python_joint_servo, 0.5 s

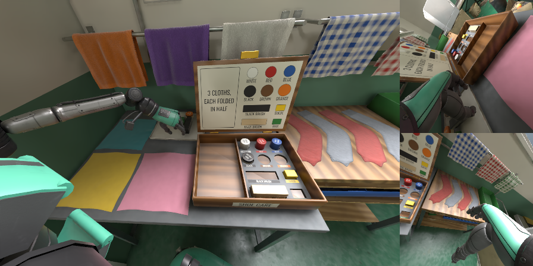R joints 50 113 -18 122 104 -68 24, 404 -377 339, 0 0 -100, 100 0 0, 96, tips 15 -12 123, 21 106 124, 4 106 125, -13 107 122, -28 104 102. L joints 87 86 -90 102 122 -51 -81, 481 345 96, 28 2 -96, -23 97 -4, 29, tips 15 -16 125, 15 -77 125, 6 -44 74, -10 -40 66, -21 -39 60. Torso joints 234. Base. Head 26 35. Camera 138 38 492, 65 36 -67, 43 -90 -6
right.servo_j([0.879, 1.975, -0.313, 2.129, 1.822, -1.194, 0.426])
right.gripper.move(0.096)
right.move_thumb(0.015, -0.012, 0.123)
right.move_index(0.021, 0.106, 0.124)
right.move_middle(0.004, 0.106, 0.125)
right.move_ring(-0.013, 0.107, 0.122)
right.move_little(-0.028, 0.104, 0.102)
left.servo_j([1.523, 1.497, -1.573, 1.782, 2.125, -0.889, -1.411])
left.gripper.move(0.029)
left.move_thumb(0.015, -0.016, 0.125)
left.move_index(0.015, -0.077, 0.125)
left.move_middle(0.006, -0.044, 0.074)
left.move_ring(-0.010, -0.040, 0.066)
left.move_little(-0.021, -0.039, 0.060)
torso.move(0.234)
base.move(0.000, 0.000, 0.000)
head.move(0.451, 0.619)

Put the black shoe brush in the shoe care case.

left.servo_j([1.569, 1.207, -1.667, 1.338, 2.239, -0.877, -1.547])
